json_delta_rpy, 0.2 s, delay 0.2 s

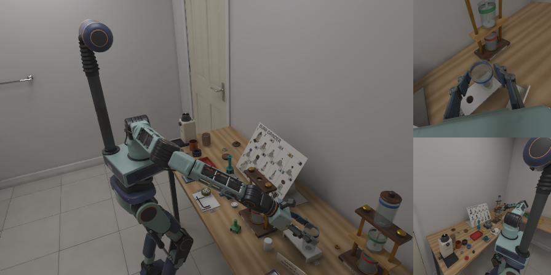R 316 -779 898, 57 -57 -59, -70 -71 0, 66. Base. Camera -437 -1153 1737, 53 70 -47, 78 -62 -5

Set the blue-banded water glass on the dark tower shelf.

{"arm": {"grip": 0.32}}
